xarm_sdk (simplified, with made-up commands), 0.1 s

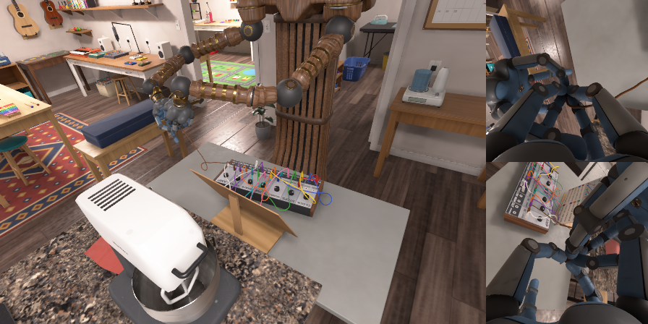R 693 -302 301, 23 78 -58, 96 -29 0, 5, tips 0 -13 162, 113 0 178, 0 11 162, -113 0 178. L 696 -291 326, -16 -55 -82, -51 76 -41, 5, tips 0 12 178, 13 0 178, 1 -13 179, -12 0 179. Base. Camera 1362 641 879, -62 -51 -59, -58 81 -9
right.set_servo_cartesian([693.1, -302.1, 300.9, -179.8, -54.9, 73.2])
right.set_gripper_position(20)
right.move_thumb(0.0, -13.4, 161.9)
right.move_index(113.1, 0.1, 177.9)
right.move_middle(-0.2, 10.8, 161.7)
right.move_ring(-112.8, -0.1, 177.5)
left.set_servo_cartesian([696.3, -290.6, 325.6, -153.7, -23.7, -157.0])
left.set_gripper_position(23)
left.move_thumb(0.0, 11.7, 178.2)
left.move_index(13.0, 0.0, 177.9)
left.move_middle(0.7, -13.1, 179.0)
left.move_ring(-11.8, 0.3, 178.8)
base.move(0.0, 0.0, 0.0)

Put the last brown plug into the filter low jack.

right.set_servo_cartesian([693.1, -301.9, 300.7, -179.7, -54.9, 73.2])
right.set_gripper_position(150)
right.move_thumb(0.0, -25.3, 169.6)
right.move_index(110.0, 0.1, 179.2)
right.move_middle(0.3, 30.3, 172.9)
right.move_ring(-109.3, -0.1, 178.7)
left.set_servo_cartesian([696.3, -290.6, 326.0, -153.7, -23.7, -157.0])
left.set_gripper_position(0)
left.move_thumb(0.0, -9.1, 164.3)
left.move_index(-16.2, -0.3, 157.1)
left.move_middle(0.2, 19.9, 155.7)
left.move_ring(20.5, -0.1, 155.7)
base.move(0.0, 0.1, 0.0)
